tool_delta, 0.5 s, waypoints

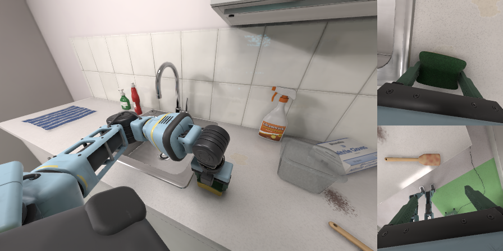R 470 170 -104, 0 100 0, 74 0 -67, 110. L 79 387 277, 13 96 24, 88 0 -47, 83. Camera 1317, 0 51 86, 100 0 0

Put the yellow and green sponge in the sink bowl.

R501500500 L538509513500500500499
